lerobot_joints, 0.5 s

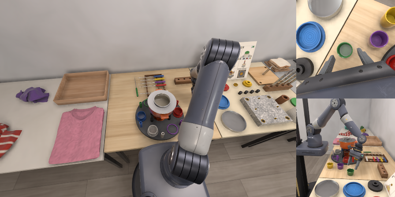R joints 25 56 79 -28 57 -52, 446 -278 68, -30 -29 -91, -71 71 1, 73. Torso joints 549. Base. Head -7 54. Camera 13 143 765, 58 -7 -81, -12 -99 0
{"j1.pos": 25.1, "j2.pos": 56.2, "j3.pos": 79.1, "j4.pos": -27.7, "j5.pos": 57.4, "j6.pos": -52.4, "grip.pos": 66, "t1.pos": 549.0, "forward.pos": 0.0, "left.pos": 0.0, "turn_left.pos": 0.0, "pan.pos": -6.9, "tilt.pos": 54.4}

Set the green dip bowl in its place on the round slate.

{"j1.pos": 26.4, "j2.pos": 56.4, "j3.pos": 80.0, "j4.pos": -29.3, "j5.pos": 55.6, "j6.pos": -52.4, "grip.pos": 66, "t1.pos": 549.0, "forward.pos": 0.0, "left.pos": 0.0, "turn_left.pos": 0.0, "pan.pos": -6.9, "tilt.pos": 54.4}
